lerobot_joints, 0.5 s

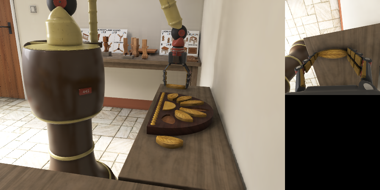R joints -59 33 35 86 0 25 120, 328 488 780, 0 0 -100, 88 47 0, 108. Torso joints 251. Camera 1071 -457 1103, -70 65 -31, 68 74 2
{"j1.pos": -58.6, "j2.pos": 32.9, "j3.pos": 35.5, "j4.pos": 85.5, "j5.pos": 0.2, "j6.pos": 25.5, "j7.pos": 120.1, "grip.pos": 82, "t1.pos": 251.3}

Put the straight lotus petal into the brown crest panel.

{"j1.pos": -58.5, "j2.pos": 31.4, "j3.pos": 35.1, "j4.pos": 86.4, "j5.pos": 0.2, "j6.pos": 26.6, "j7.pos": 120.0, "grip.pos": 75, "t1.pos": 251.3}
